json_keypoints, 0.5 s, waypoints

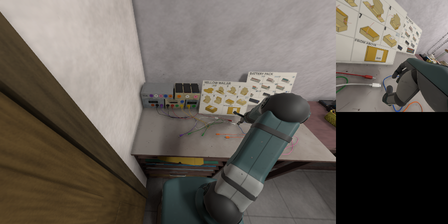R 574 -360 67, 16 6 -99, 67 -74 6, 14, tips 17 27 106, 17 67 107, 6 43 74. Base. Camera 19 176 757, 68 3 -74, 4 -100 0
{"arm": {"points": [555.1, -367.2, 185.0, 563.0, -347.9, 65.7, 585.4, -372.8, 67.9], "thumb": [16.8, 26.7, 106.4], "index": [17.2, 67.1, 107.5], "middle": [6.0, 43.4, 74.1]}, "base": [0.0, 0.0, 0.000]}

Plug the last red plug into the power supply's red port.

{"arm": {"points": [623.6, -307.3, 157.3, 608.8, -334.4, 40.5, 636.6, -341.3, 42.1], "thumb": [17.3, 28.6, 105.8], "index": [17.7, 64.2, 107.0], "middle": [5.7, 43.7, 74.6]}, "base": [0.4, 0.0, -0.001]}
